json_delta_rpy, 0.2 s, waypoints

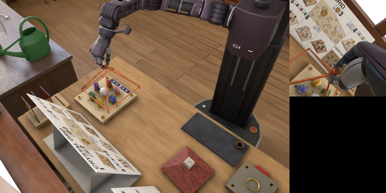R 594 -397 257, 0 0 -100, 100 0 0, 4, tips 13 27 104, 13 51 105, 6 37 54, -8 34 50, -17 32 46. Base. Camera 1073 186 881, -52 -42 -75, -59 81 -5

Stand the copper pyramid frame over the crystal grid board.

{"arm": {"position": {"x": -7.1, "y": -37.1, "z": -15.2}, "rotation": {"roll": -0.2, "pitch": 0.1, "yaw": -0.1}, "grip": 0.00, "thumb": {"thumb_x": 0.9, "thumb_y": 11.5, "thumb_z": -4.1}, "index": {"index_x": 1.9, "index_y": -11.7, "index_z": -4.2}, "middle": {"middle_x": -0.1, "middle_y": 0.0, "middle_z": -0.1}, "ring": {"ring_x": -0.1, "ring_y": 0.1, "ring_z": -0.4}, "little": {"little_x": 0.5, "little_y": -0.1, "little_z": 0.2}}}
